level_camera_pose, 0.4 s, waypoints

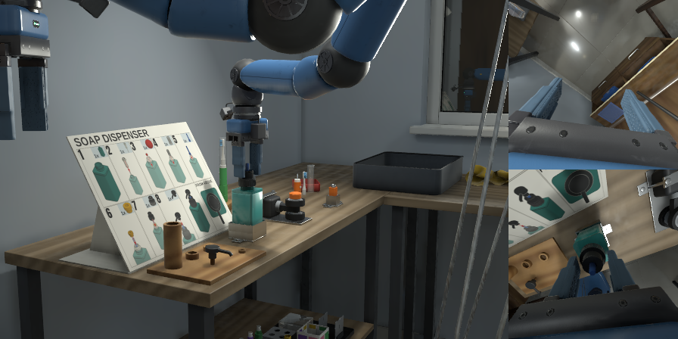R -17 225 1417, 0 100 0, 67 0 74, 45. L -259 53 669, 0 100 0, 2 0 -100, 94. Base. Camera 386, 0 15 99, 100 0 0
R496556604500600500567500574045 L435513417500600500502500400094 B500500500

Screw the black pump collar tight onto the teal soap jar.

R496555604500600500507500600045
